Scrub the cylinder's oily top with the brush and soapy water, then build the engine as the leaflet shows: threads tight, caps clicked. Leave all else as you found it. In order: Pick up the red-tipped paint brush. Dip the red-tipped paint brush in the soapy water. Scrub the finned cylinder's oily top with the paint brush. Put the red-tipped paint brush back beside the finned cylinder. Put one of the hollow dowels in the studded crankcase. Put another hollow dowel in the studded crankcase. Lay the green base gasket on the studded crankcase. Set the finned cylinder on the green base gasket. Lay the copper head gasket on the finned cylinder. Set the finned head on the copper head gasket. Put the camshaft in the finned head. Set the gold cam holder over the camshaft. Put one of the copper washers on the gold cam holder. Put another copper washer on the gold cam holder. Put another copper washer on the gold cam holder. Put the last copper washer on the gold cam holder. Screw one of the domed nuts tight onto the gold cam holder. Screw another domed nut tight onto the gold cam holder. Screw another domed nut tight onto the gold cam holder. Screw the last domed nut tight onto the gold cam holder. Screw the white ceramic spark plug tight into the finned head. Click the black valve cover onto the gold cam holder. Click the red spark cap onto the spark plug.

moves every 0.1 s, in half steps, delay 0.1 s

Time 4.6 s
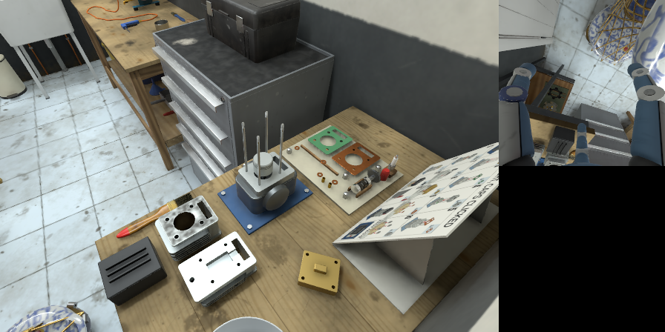C547 R363621254500600500455500589142t500418647i571541647m429541647e293521274

hold
R500496500
R500484500e500484500
R500470500e502468501
R500458500e500460500
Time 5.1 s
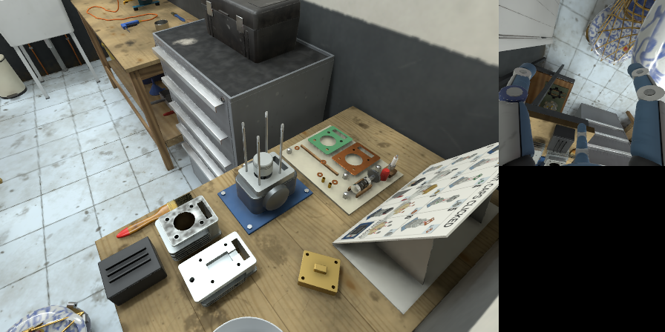C547 R363618254500600500455500589142t500418647i571541647m429541647e293520274

R500448500e494460498
R500450500e496460499
R500458500e500460500
R500462500e502460501
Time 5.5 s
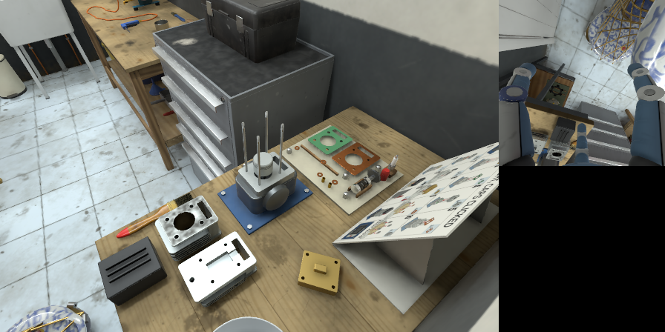C547 R363608254500600500455500589142t500418647i571541647m429541647e292511274

R500462500e502460501
R500462500e502460501
R500462500e500460500
R500462500e500460500
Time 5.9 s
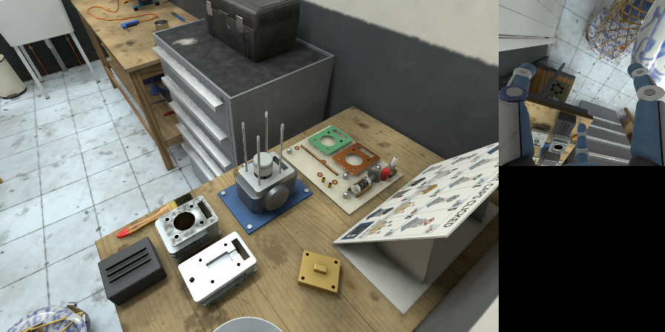C547 R363598254500600500455500589142t500418647i571541647m429541647e292500274

R500462500e500460500
R500468500e504460500
R500482500e506470500
hold
